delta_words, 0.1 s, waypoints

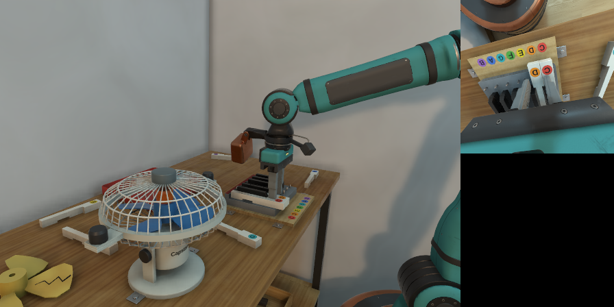R 126 313 767, 1 100 1, -49 1 -87, 29. Camera 373, 1 27 96, 100 -2 0

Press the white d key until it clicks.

R left 3 up 10 away 2 tipnear 1
